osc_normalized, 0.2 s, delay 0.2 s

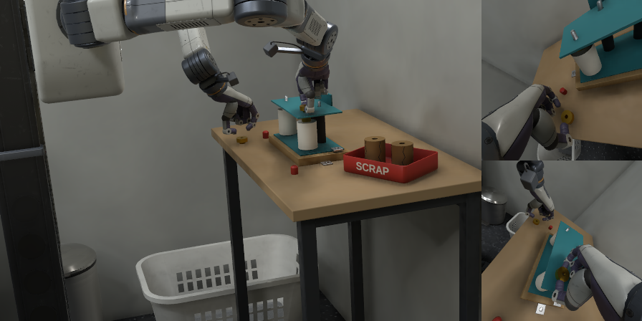R 550 -53 115, 0 0 -100, 17 99 0, 12, tips 17 28 106, 18 65 107, 6 45 63, -10 43 56, -22 42 51. L 438 177 26, 0 0 -100, -89 -47 0, 22, tips 16 -21 106, 17 -72 108, 6 -44 74, -10 -40 66, -21 -39 60. Base. Camera -4 -1795 540, 21 94 -28, 97 -24 -8

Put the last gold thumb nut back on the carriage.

[-0.006, 0.005, 0.003, -0.006, 0.002, 0.606, 0.61, -0.003, -0.028, 0.008, -0.003, 0.022, 0.002, 0.000, 0.000, 0.000, 0.000, 0.000, 0.000, 0.000, 0.000, 0.000, 0.000, 0.000, 0.000, 0.000, 0.000, 0.000, 0.55, 0.000, 0.000, 0.000, 0.000, 0.000, 0.000, 0.000, 0.000, 0.000, 0.000, 0.000, 0.000, 0.000, 0.000, 0.000, 0.000, 0.000, 0.000]
